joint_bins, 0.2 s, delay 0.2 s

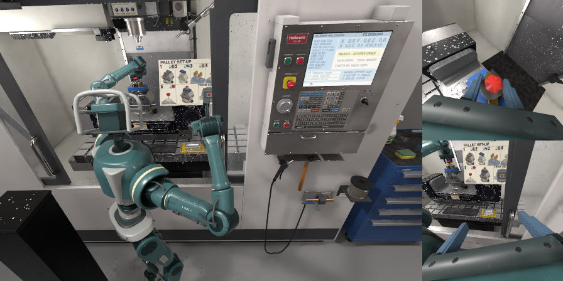R joints 104 77 -42 118 -54 72 -5, 333 -211 1453, 52 76 -39, 85 -50 17, 110. L joints -13 138 15 66 -94 93 72, 416 631 1447, 6 76 -65, 100 -7 0, 44. Torso joints 491. Base. Camera -171 -826 1886, 55 63 -55, 74 -67 -3

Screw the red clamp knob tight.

128 128 128 128 128 128 128 255 121 131 127 118 130 132 129 55 128 128 128 128
